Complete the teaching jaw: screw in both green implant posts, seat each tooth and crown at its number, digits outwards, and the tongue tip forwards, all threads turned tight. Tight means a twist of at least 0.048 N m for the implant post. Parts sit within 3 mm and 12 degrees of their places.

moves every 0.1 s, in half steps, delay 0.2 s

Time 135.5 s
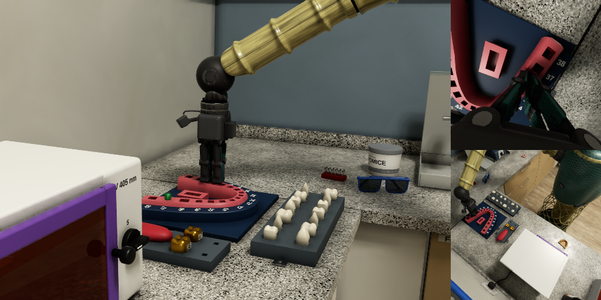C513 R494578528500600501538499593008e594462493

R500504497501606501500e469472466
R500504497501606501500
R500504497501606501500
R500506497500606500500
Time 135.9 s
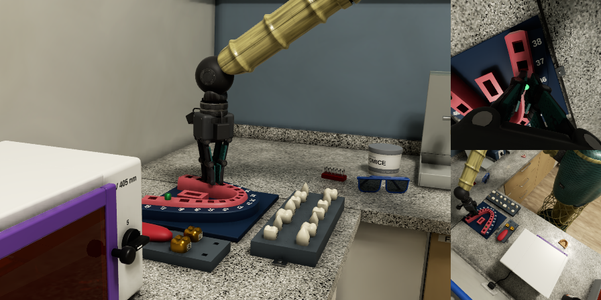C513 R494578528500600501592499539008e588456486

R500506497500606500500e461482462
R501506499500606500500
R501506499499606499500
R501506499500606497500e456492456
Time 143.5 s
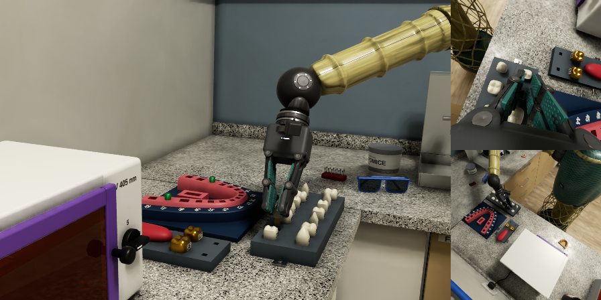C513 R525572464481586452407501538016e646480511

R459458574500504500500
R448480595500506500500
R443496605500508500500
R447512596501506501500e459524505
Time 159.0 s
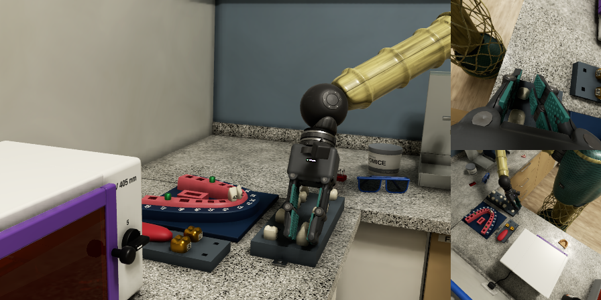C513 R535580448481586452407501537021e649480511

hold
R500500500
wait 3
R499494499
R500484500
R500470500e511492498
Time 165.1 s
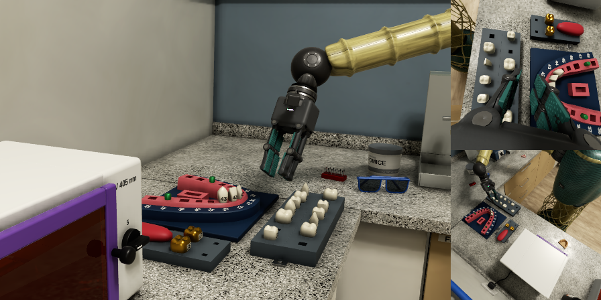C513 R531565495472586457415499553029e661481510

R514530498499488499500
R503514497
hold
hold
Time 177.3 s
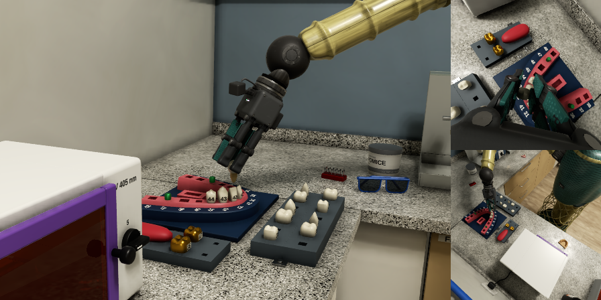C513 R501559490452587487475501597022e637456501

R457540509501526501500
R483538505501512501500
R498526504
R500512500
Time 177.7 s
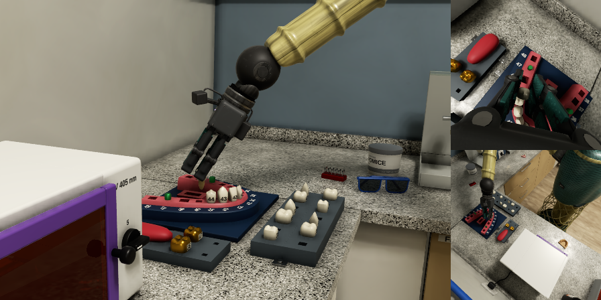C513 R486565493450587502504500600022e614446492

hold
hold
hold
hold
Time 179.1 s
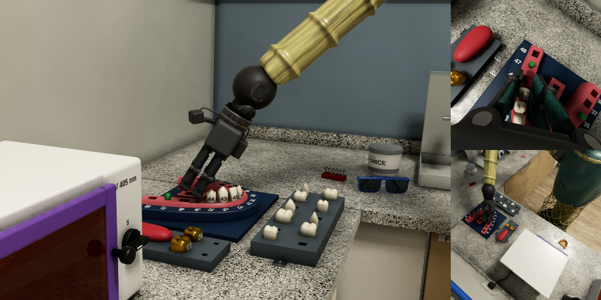C513 R486574494451587503507500600022e607447490

R501502499
hold
hold
R500502500500500500516
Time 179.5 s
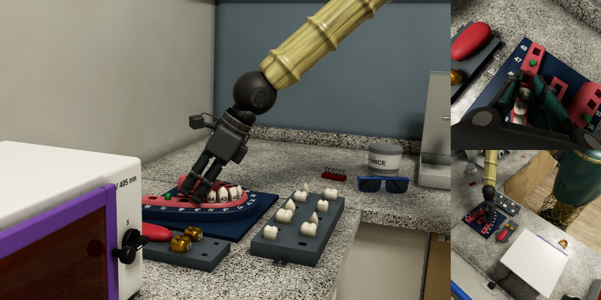C513 R486576494450587503507500600022e606447490

hold
hold
hold
R499496499
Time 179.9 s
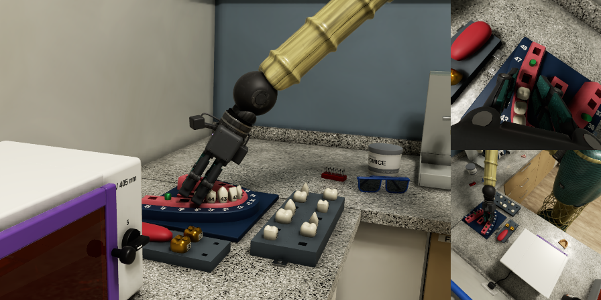C513 R486576494450587503507500600038e606447490

R499492499
R499486499
R500476500
R504464499500498500500e529496509
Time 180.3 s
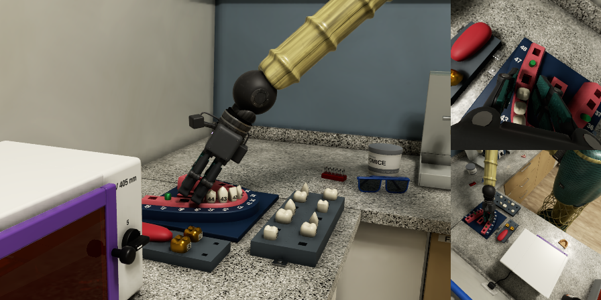C513 R486575494450587503507500600038e606447489

R519450491500484500500e566514532
R539444484500468500500e602538554
R559464476500454500500e617570567
R572488470500442500500e617596570
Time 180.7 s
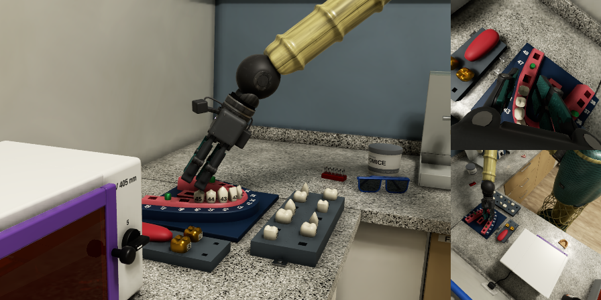C513 R488566492450587499498500600038e614447492

R578502467499434501500
R583504463499430501500
R586504461499428501500
R587504459499428499500
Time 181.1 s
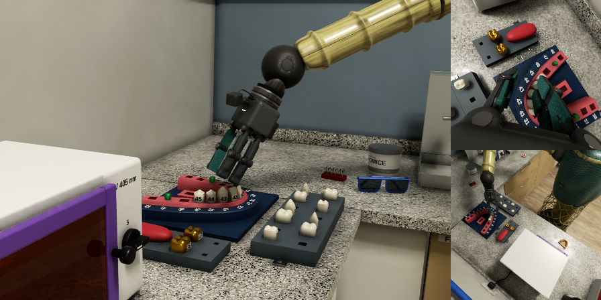C513 R504564486455587478456500590038e638464505

R584508462499430499500e547558517
R581512465499432499500e536550513
R562524474499448499500
R536536484499468499500
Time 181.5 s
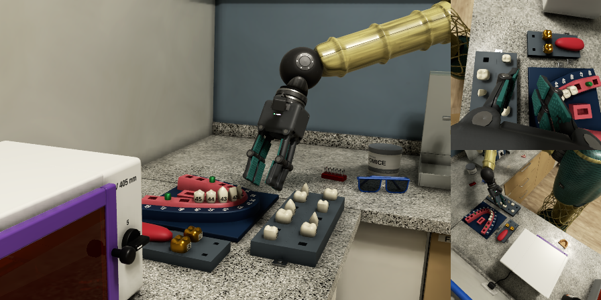C513 R522565478472587459417500556038e652478510

R515534489499486499500
R503518495
hold
hold
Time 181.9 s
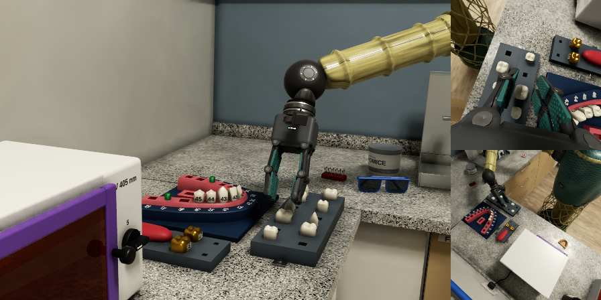C513 R529571474481586453408501538038e655484512

hold
R499508499500498500500
R500518497
R501528499
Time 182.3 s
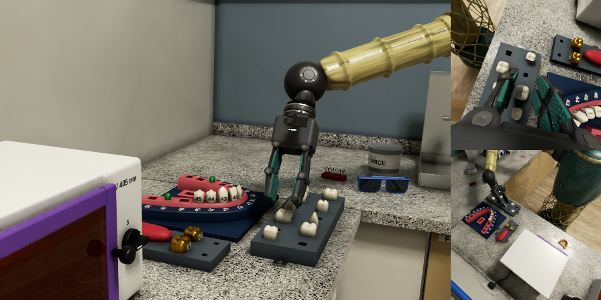C513 R529571474481586453408501538038e655485512

R500532500
R500528500
R499522499
R499512499
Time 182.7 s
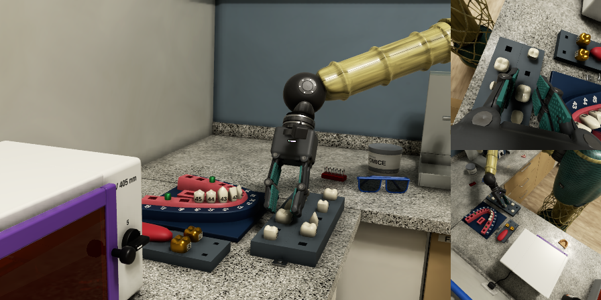C513 R530578474482586453407501537038e653486512

hold
hold
R500502500500500500462
hold
hold
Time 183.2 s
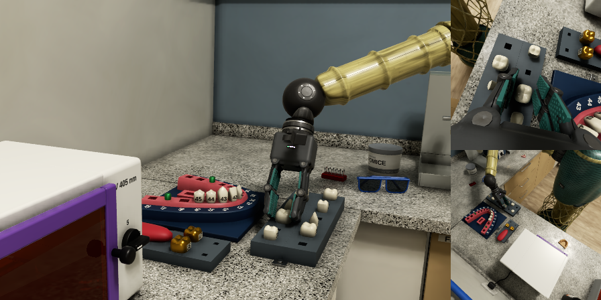C513 R529580474482586453407501537038e652487513

hold
hold
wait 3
R499494499
R499486499
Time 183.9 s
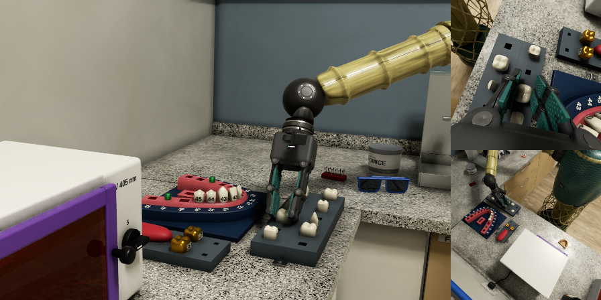C513 R530580474482586453407501537029e652487513

R500470497e509494498
R499454499e511492498
R493438501500504500500
R480428507500514500500
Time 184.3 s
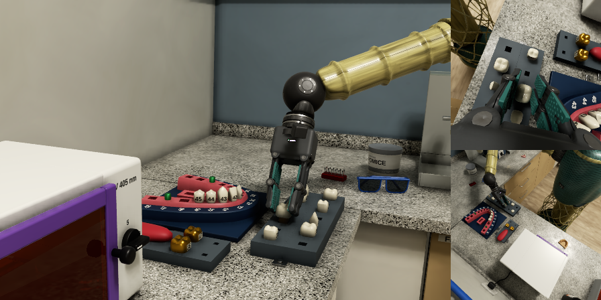C513 R530575474482586453407501537029e653486512

R452436516500534500500
R428450524500552500500
R413472529500562500500
R406490533500568500500e448452484
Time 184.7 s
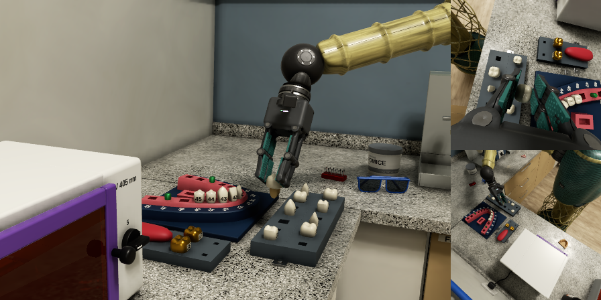C513 R522561477474586457416501554029e654480511

R405498534501570501500e435444478
R405500534501570501500e421428469
R409498533501568501500e406412455
R412500531503566500500e393404440
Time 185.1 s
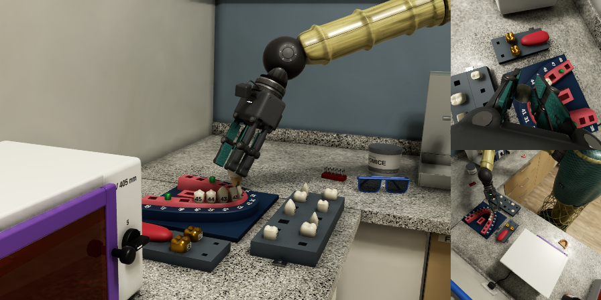C513 R502559485456586475452501588029e642469507

R419512530503562500500
R428526527501556499500e379430428
R446536521501542499500e398458441
R471542513503524500500e427480461
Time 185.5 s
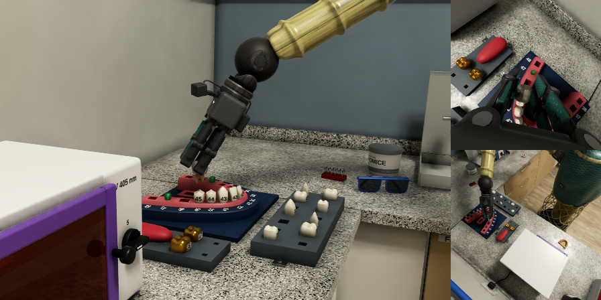C513 R484561492450587498497500600029e620451496

R490536504e459494481
R499520501e479500492
R500508500500500500500
hold
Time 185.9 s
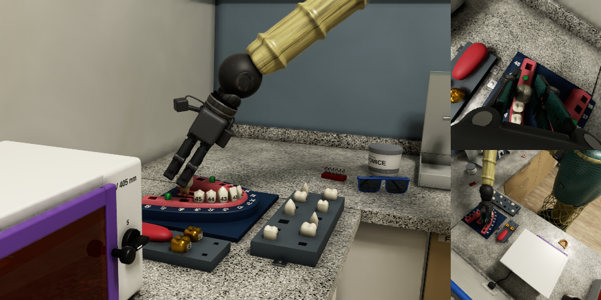C513 R478568495451587507513499599029e604446488

hold
hold
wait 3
R499514499504500496500
R500526497508502491500
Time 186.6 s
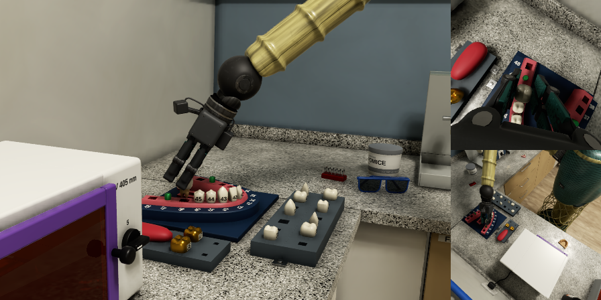C513 R478569495451587507513500599029e603446488

R500526497506502492500
R499516499
R499508499
R499504499
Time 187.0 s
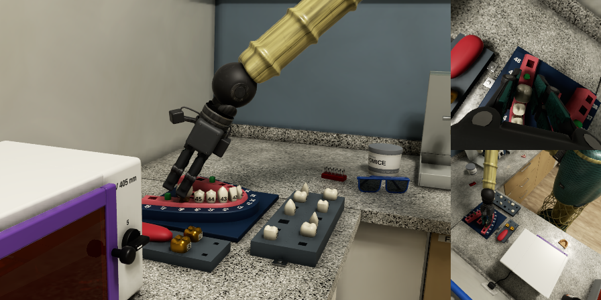C513 R478573494455589510513495599029e598445484

R496506496
R495506494
R499506499498500504500
R503504500495500507500
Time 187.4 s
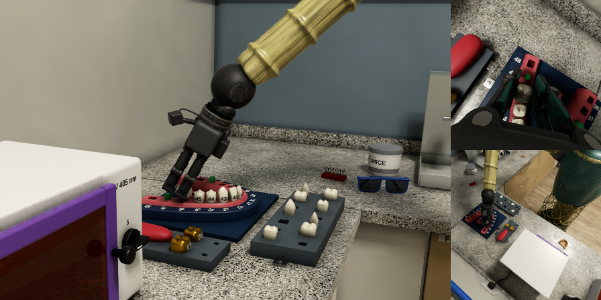C513 R478574494455589511513495599029e596445484

R504508502494500508500
R504510502494500505500
R503506500
hold
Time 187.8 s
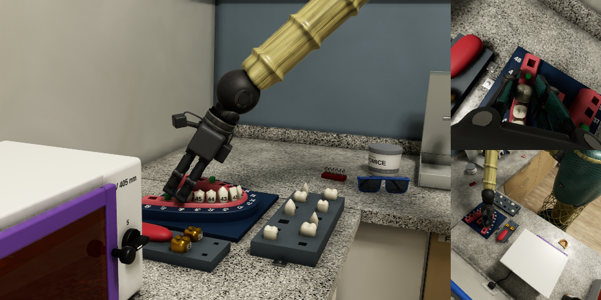C513 R478576495451587508514499599029e597446485

hold
R500502500500500500510
R500502500500500500509
hold
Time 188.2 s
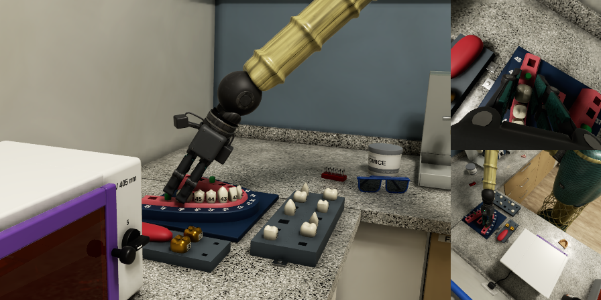C513 R478576495450586507513499599029e598447486

hold
hold
R500494500
R500488500
R501476499e519498507
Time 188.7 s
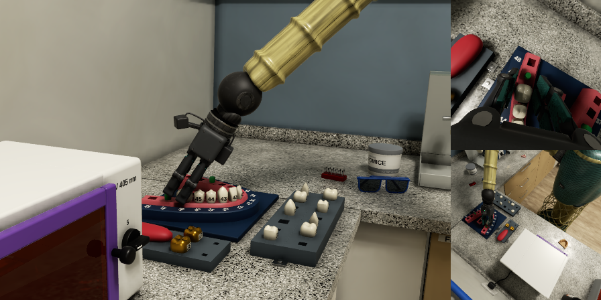C513 R478576495450586507514500599038e598447486

R502464496500496500500
R504448480500482500500
R506444462500464500500
R510462442500448500500
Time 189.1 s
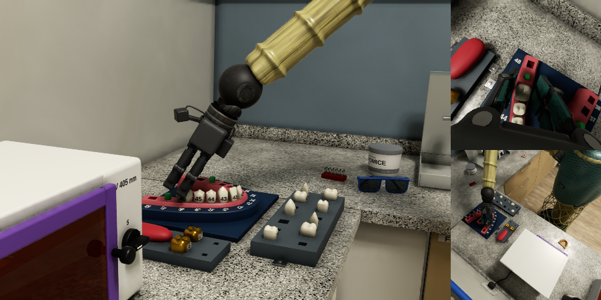C513 R478571494450586507513500599038e602447488

R514488431500436500500
R514500426500428500500
R515504424500426500500e523598549
R515504424499428501500e505588536
